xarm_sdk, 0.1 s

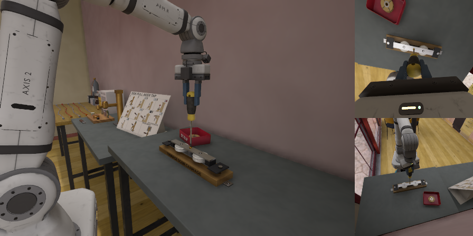R 502 128 1081, 2 1 -100, 51 -86 0, 30. Camera 220 -402 1170, 39 89 -24, 92 -40 0
arm.set_servo_cartesian([502.5, 128.1, 1080.8, -179.9, -1.1, 30.8])
arm.set_gripper_position(236)

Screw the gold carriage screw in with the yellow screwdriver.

arm.set_servo_cartesian([502.6, 128.1, 1081.6, -179.7, -0.7, 30.8])
arm.set_gripper_position(163)
